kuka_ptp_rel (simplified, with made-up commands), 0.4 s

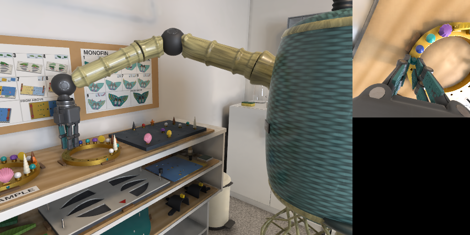R joints 111 18 49 72 122 67 141, 913 -91 871, 0 0 -100, -98 20 0, 15. Torso joints 566. Base. Camera 332 661 1162, 19 -96 -21, -98 -20 0

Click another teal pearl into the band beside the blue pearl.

PTP_REL {A1 0.43, A2 0.16, A3 0.09, A4 0.23, A5 0.09, A6 0.18, A7 0.06}
GRIP(0.4)
